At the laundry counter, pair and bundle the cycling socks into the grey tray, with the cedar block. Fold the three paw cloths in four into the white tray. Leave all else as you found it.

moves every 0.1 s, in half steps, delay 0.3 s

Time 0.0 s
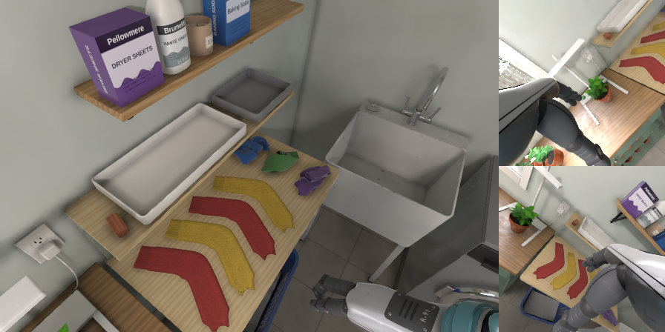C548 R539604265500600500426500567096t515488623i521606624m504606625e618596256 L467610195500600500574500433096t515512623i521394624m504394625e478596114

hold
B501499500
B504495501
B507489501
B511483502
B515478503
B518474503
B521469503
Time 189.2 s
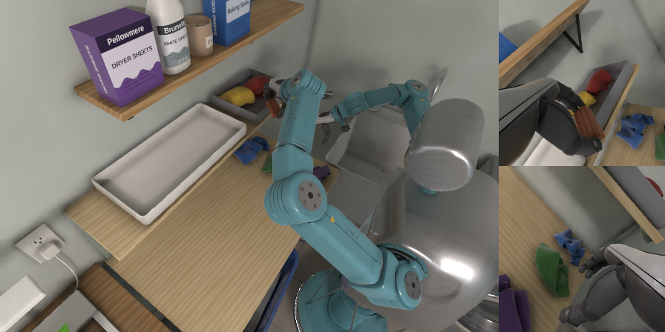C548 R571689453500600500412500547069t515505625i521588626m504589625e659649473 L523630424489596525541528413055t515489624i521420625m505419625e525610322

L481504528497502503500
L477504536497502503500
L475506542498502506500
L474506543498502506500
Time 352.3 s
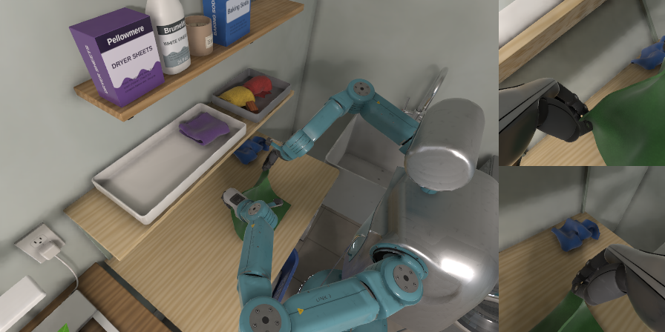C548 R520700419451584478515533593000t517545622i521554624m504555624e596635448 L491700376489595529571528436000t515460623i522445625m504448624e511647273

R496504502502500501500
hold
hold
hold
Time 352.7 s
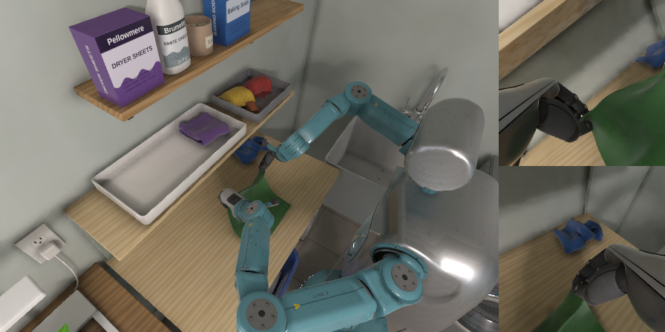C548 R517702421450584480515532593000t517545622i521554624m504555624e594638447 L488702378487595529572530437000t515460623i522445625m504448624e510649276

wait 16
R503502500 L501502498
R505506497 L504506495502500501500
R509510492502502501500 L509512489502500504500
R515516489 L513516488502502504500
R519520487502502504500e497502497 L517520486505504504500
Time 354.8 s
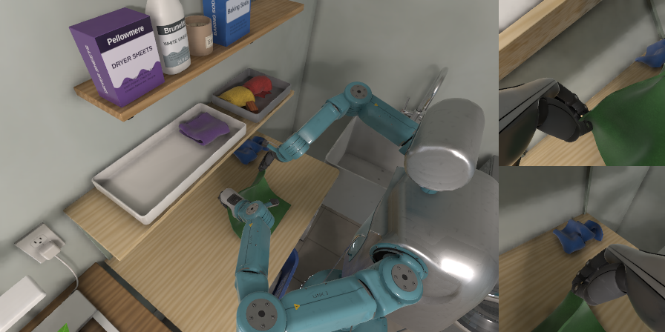C548 R517702421449584480515532594000t517545622i521554624m504555624e594638447 L489702377486595530572530437000t515460623i522445625m504448624e510649276

R522524487502502504500e498502499 L519522484505502504500e506514481
R521524484503502503500 L523524483503502505500e506512484
R521524484503502503500 L523524483503504505500
R521524484 L520524483503504505500
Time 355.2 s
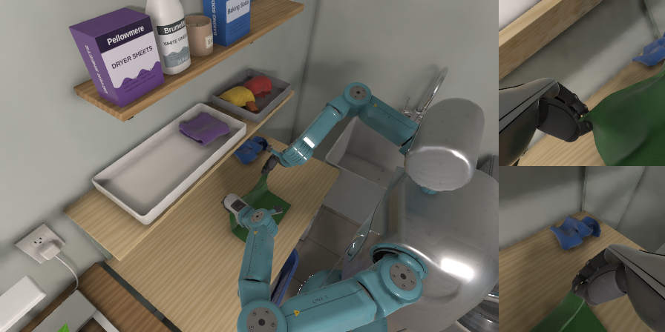C548 R521706418447583482516531594000t517546622i521554624m504555624e594638447 L492706375484593532570534437000t515460623i522445625m504448624e511652273

R521524484502504501500 L520524483505502507500
R521522484503504503500 L521522484505502507500
R521520484502502504500 L520520483505502504500
R523518485503502503500 L520520483505502504500
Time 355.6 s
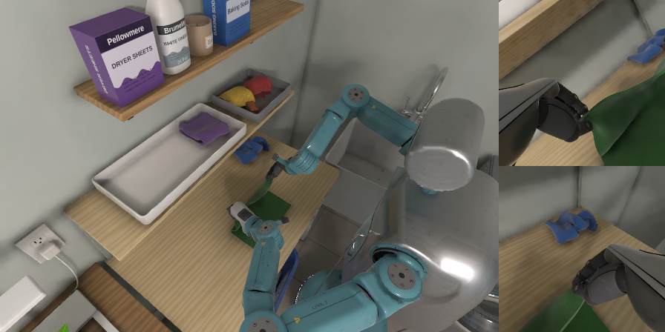C548 R525711415445582484517530594000t517546622i521554624m504555624e593640447 L496711371481592535567539436000t515460623i522445625m504448624e513656269

R523518485503502503500 L521520484505502507500
R521518484503502503500 L523518483505504507500
R521518484505504504500 L520516483503504505500
R521516484505504504500 L520516483503502505500
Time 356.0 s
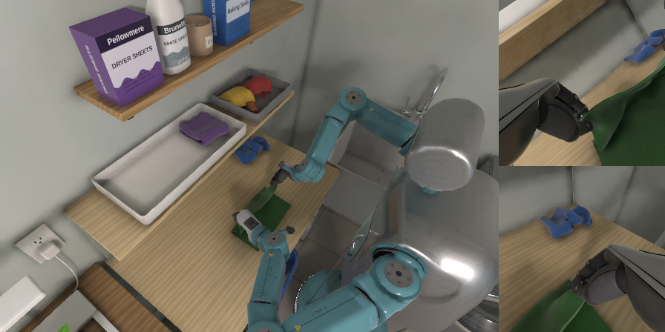C548 R530715412443581487518528594000t517546622i521554624m504555625e592642446 L500716368477589539564544437000t515460623i522445625m504448624e515660265

R520516486503502503500 L521518484503502505500
R522516487503502503500 L521518484503502505500
R520514486503502503500 L519516484503502505500
R519514484503502503500 L517514486503502505500
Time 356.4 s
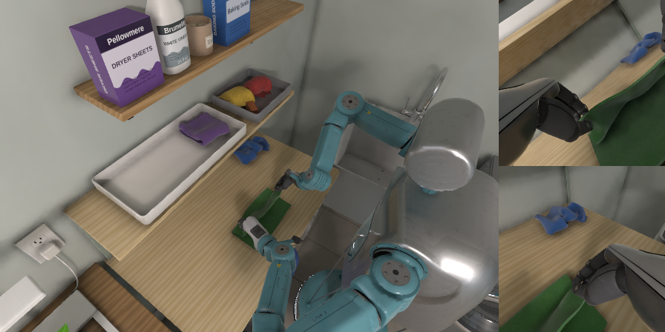C548 R534719408441580490520526595000t517546622i521554624m504555625e589644444 L505719364474587542561548437000t515460623i522445625m504448624e517664261

R520514486 L516512487
R520512486502502501500 L518512489502500504500
R520510486503502503500 L518512489502500504500
R520512486 L516512487502500504500e503504497
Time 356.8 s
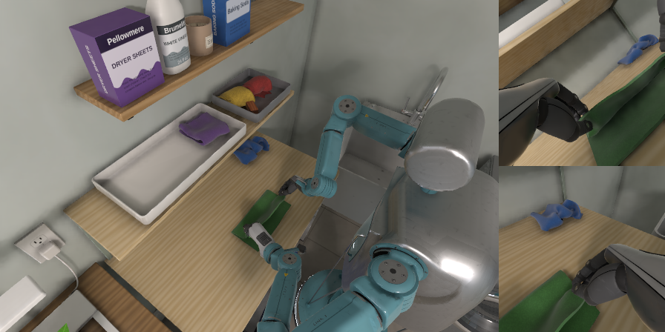C548 R539722405439579493520524595000t517546622i521554624m504555625e588647441 L509722361471585544558552437000t515460623i522445625m504448624e519667259

R520512486503502500500 L514510486502500504500
R519510487 L515510489502502504500
R515508489502500501500 L513510490
R509506492 L511506493
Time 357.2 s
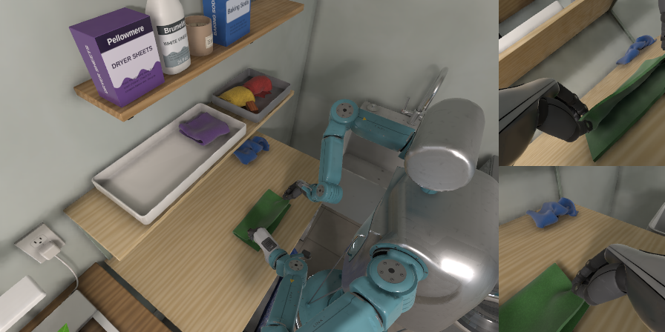C548 R543725402438578495521523595000t517546622i521554624m504555625e586649439 L512724358469583545556555438000t515460623i522445625m504448624e520668257

R507504495502500501500 L507504495500500503500
hold
L500500500500500500500
R500502500
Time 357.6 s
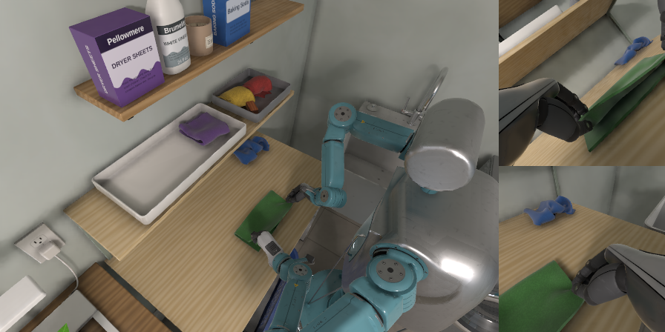C548 R546726400437578496521522595000t517546622i521554624m504555625e584651437 L515726356468583546555556438000t515460623i522445625m504448624e521669256

hold
R500500500 L500500500
hold
R499500502
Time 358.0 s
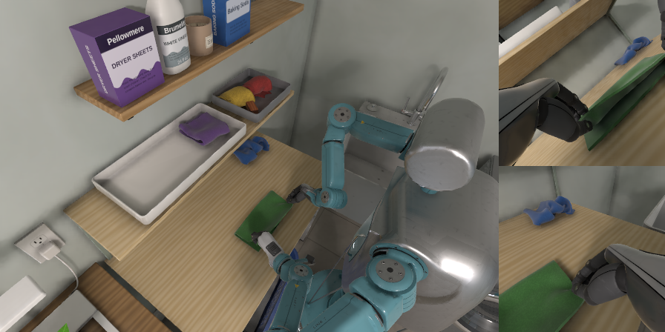C548 R546726400437578496521522595000t517546622i521554624m504555625e584652437 L515726356467582546555556438000t515460623i522445625m504448624e521670256

R497500503 L500502500
R495502503 L497502500
R490502505 L497504500
R489504507 L497504500
R489504507 L497504500
R492502506 L496502502
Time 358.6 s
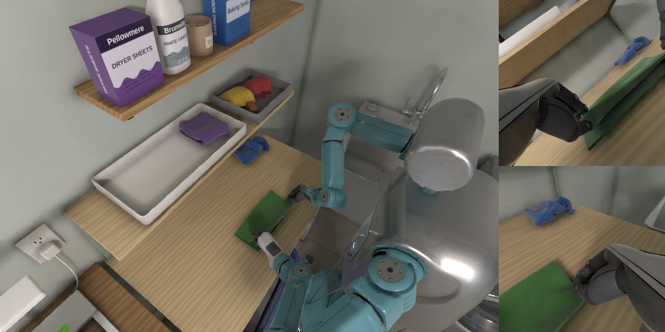C548 R546726401437578496521522595000t517546622i521554624m504555625e584652437 L515727356467582546555556438000t515460623i522445625m504448624e521670256

R493502505 L497502500
hold
hold
hold
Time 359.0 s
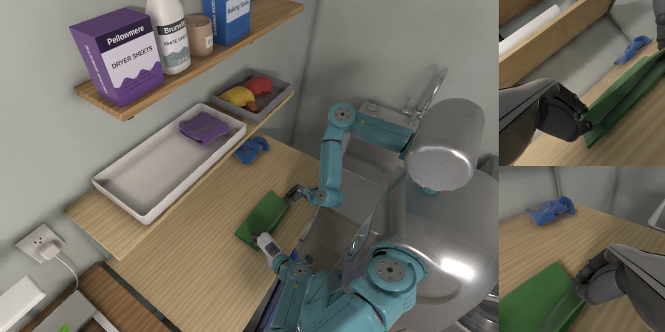C548 R543727402437578496521522595000t517546622i521554624m504555625e585652437 L514727356467582546555556438000t515459623i522445625m504448624e521670257

R496498502 L496500502
R490494505 L495496503
R487490510 L493494505
R484490513 L493492505
R481488513 L490492505
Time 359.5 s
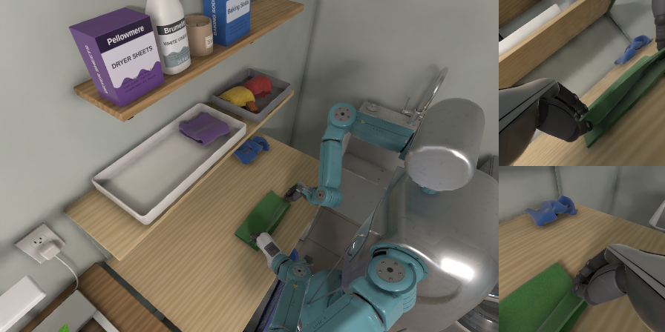C548 R543727402437578496521522595000t517546622i521554624m504555625e585652437 L514727356467582546555556438000t515459623i522445625m504448624e521670257

R481488513 L490490505
R482488511 L490490505
R482488511 L492492506
R484490510 L493494505
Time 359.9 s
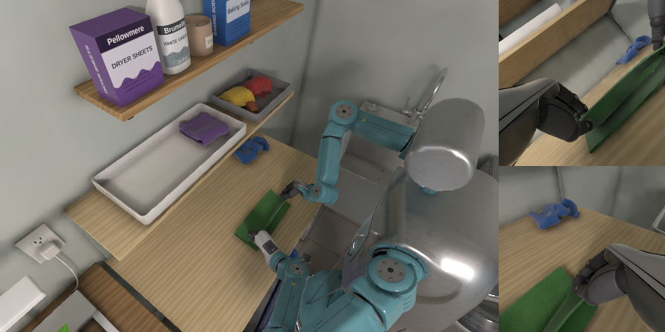C548 R539725405437578496521522595000t517546622i521554624m504555625e585650439 L512726358467582546555556438000t515459623i522445625m504448624e521669257

R489494507 L496496505
R495496503 L497496503
hold
L500500500
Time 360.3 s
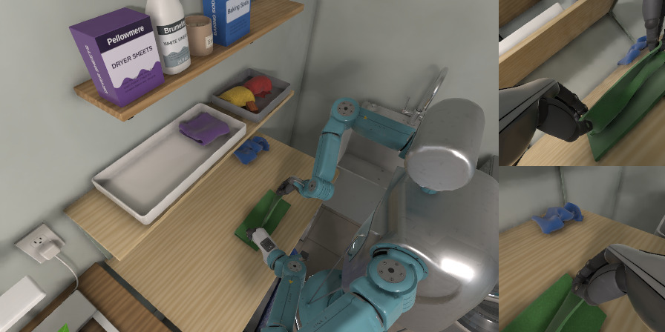C548 R536723407437578496521522595000t517546622i521554624m504555625e586648440 L510724359467582546555556438000t515459623i522445625m504448624e521668257

hold
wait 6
R504502498 L501502498
R508504496 L503502497
R511506493 L505504497
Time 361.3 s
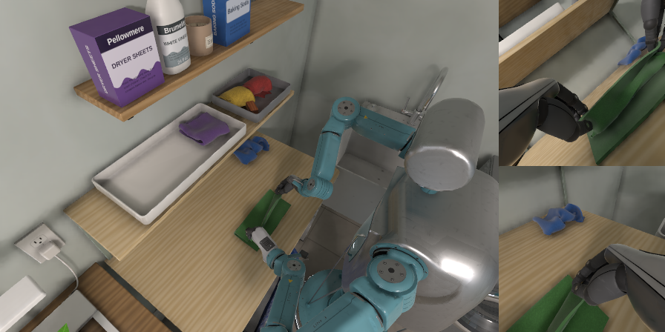C548 R535722407437578496521522595000t517546622i521554624m504555625e586648440 L510724359467582546555556438000t515459623i522445625m504448624e520668257

R512508492 L507506495
R515510492 L507508495
R516510490 L507506495
R516510490 L507506495
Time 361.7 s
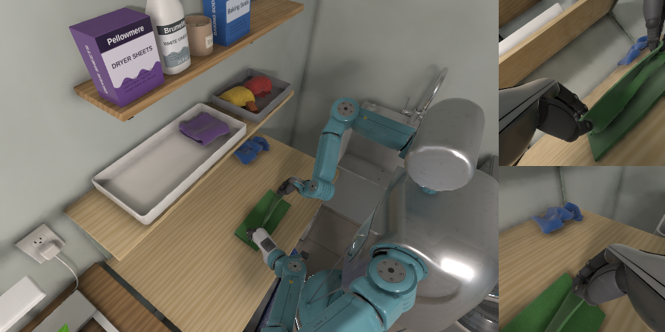C548 R537723406437578496521522595000t517546622i521554624m504555625e586648440 L511724358467582546555556438000t515459623i522445625m504448624e521669257

R515510492 L507506495
R515510492 L507506495
R515508492 L507506495
R512508492 L507506495
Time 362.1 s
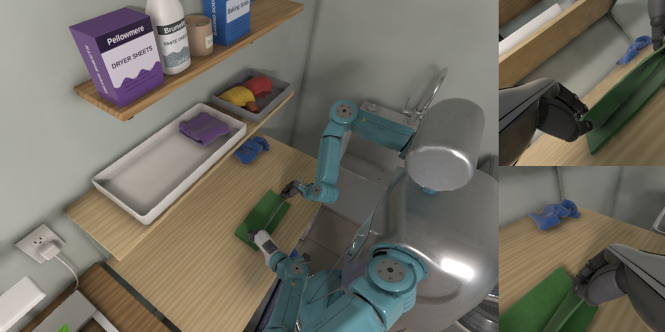C548 R540725404437578496521522595000t517546622i521554624m504555625e586650439 L512726357467582546555556438000t515459623i522445625m504448624e521669257

R510506495e497500495
Re497496495 L501502498
hold
hold
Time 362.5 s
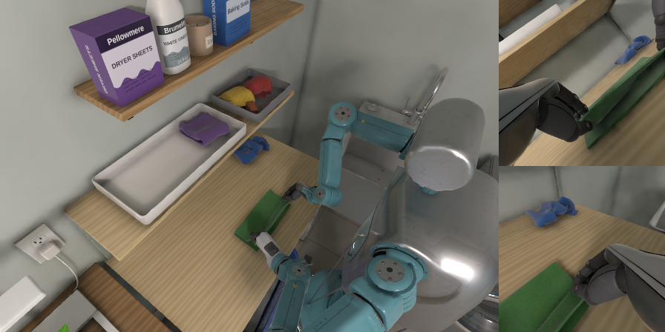C548 R543727403437578496521522595000t517546622i521554624m504555625e585652438 L514727356467582546555556438000t515459623i522445625m504448624e522670256

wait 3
Rt500509496i499492497m500496498 Lt502486495i498511496m500503499
R502500501t499501499i499497499m500499499 L501498498t501494498i498506498m500499500
R505498504t498488502i500507501m500507501 L503498497t500507501i499494500m500490501
R505496507t498489503i500505501m500504501 L503496497t501505501i500497500m500494501
R506496508t498483503i500511501m500509501 L504496495t501512501i500491500m500490501
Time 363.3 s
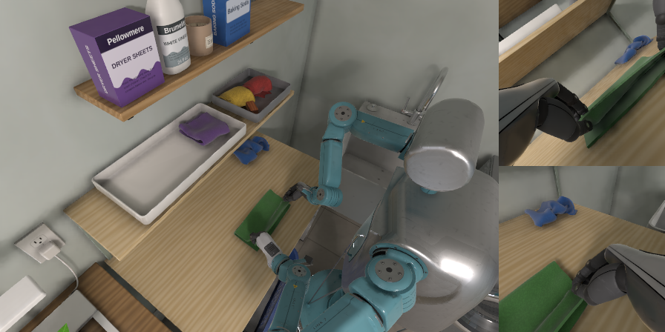C548 R543727403437578496521522595000t517546622i521554624m504555625e585651438 L514727356467582546555556438000t515459623i522444626m504448624e522670256

R508496509t499486501i500511500m500510500 L505494494t500513501i500489500m500490501e501492496
R509494511t500491500i500508500m500508500 L508496491t500510500i500491500e502492494
R508494509 L508498491t500505500
R506496508501500498500 L506498492498502499500t500501500i500499500
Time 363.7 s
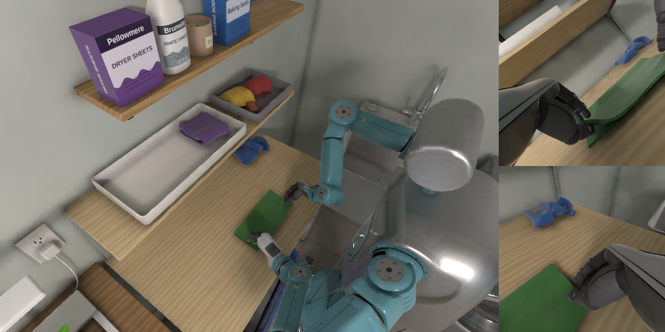C548 R544726404437578496521522595017t515531625i521563625m504563625e585650439 L515726355467582546555556438015t515468624i521438625m504438625e522670255

R506496505503498497500 L502496494494506498500
R509492505505496497500 L501494493490510497500
R510486506508494496500 L502492491488514495500
R513482509510490495500 L505490488485518493500
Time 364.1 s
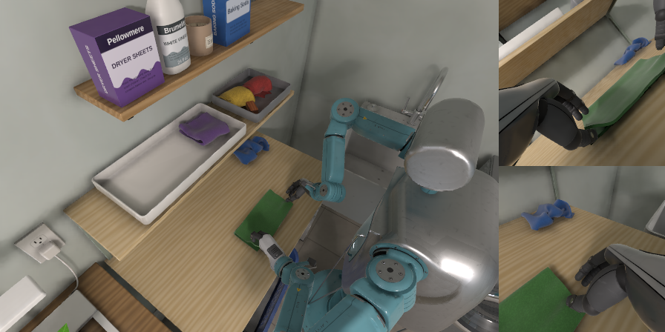C548 R546725406438578497521521595029t515525624i521568625m504569625e587649441 L516726354468583546554556437029t515475624i521431625m504431626e523669254

R515482510509488492500 L505486488482520493500
R512482513511486493500 L505484494484520494500
R510480516514484493500t500498500i500502500m500502500 L503482500485520496500t500502500i500498500m500498500
R509478521515482492500t500493500i500507500m500507500 L500480506487520497500t500508500i500492500m500492500
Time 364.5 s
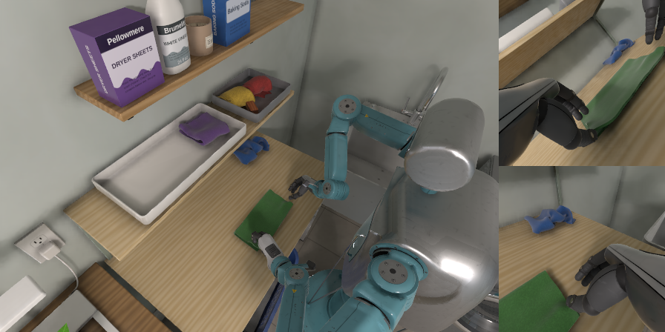C548 R549722408441580498516515598029t515525624i521568625m504569625e587646441 L517724351476589540548546426029t515475624i521431625m504431626e526664249

R506480524515480492500i500507500 L499478510488518498500t500513500i500487500m500487500
R505480525516478490500 L500478513490518499500t500517500i500484500m500484499
R504478527516478490500e521478515 L500478516490520499500t500518500i500483500m500483499
R502478525518478491500e525488526 L497478516490518499500t500518500i500483500m500482500
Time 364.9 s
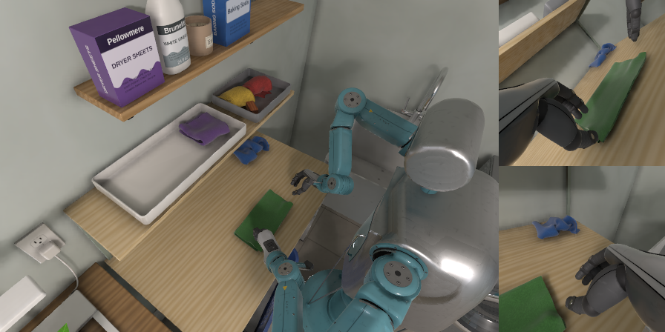C548 R551718411445584499504504600037t515521624i521573625m504573625e590640443 L518720351484593533538537415038t515479624i521426625m504426626e528660246

R504480527516478493500e525484524 L497478516490518499500t500515500i500485500m500485500
R505480525515478492500 L500478516492518501500t500510500
R503478524516476490500 L500478516492518501500
R504480527518476491500 L500480516490520499500m500498500
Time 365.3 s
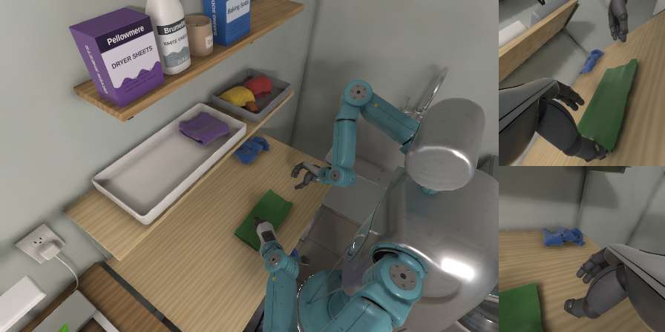C548 R552714417451587501487492599043t515518624i521576625m504576625e594635447 L517715354489595528526530408082t515502625i521404626m504404626e525656249

R504482527516478493500 L500484518490520499500m500499500
R502486525515478492500 L502488523492520501500
R501490527513476490500 L503496524492522501500
R501492527513476490500e537488524 L504502527490524502500e476488540
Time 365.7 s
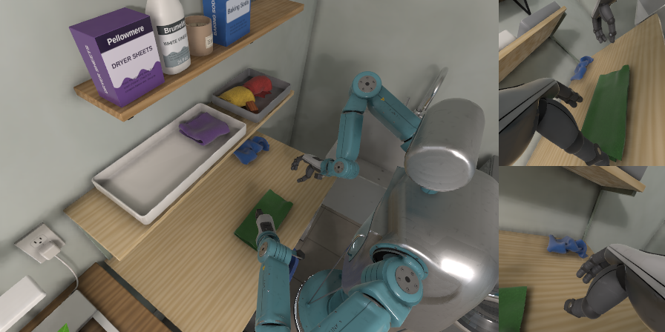C548 R553709423457590504469481593043t515518624i521576625m504576625e600628450 L518711358492597523512524404095t515508624i521398626m504398625e522651253

R501494527513476490500e541504532 L504506529490524502500e477496543
R499496528513476490500e544510535 L504508532492524501500
R499496528515476492500e547512537 L504508532492524501500
R499496528515476492500e547510532 L504508529492524501500
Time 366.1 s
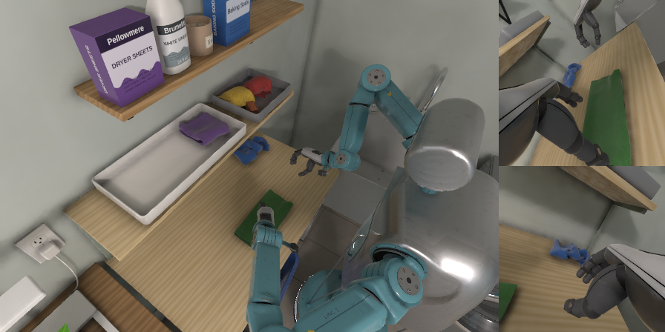C548 R554707429462592506452475584043t515518624i521576625m504576625e607624453 L518710363495598517495517402095t515508624i521398626m504398625e517646261

R501498527513476490500e548512530 L504508529493524502500
R499496526512476492500e551514530 L505510531493526502500
R499496526512474492500e553518530 L505508531492526501500
R499498528513474490500e552518526 L505508531490524502500
